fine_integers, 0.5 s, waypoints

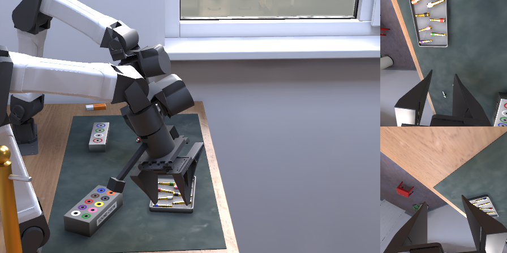R 348 -296 125, 40 1 -92, -68 67 -29, 75. L 374 43 94, 33 -11 -94, -79 51 -34, 47. Camera 135 -1302 767, 22 88 -43, 97 -24 1
34830,-29630,12532,-11170,25174,-2264,7500,37351,4270,9399,-13987,25104,-3797,4701

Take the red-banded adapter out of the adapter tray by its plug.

34830,-29629,12531,-11170,25174,-2264,7500,37896,173,8776,-9521,27011,-3030,4185
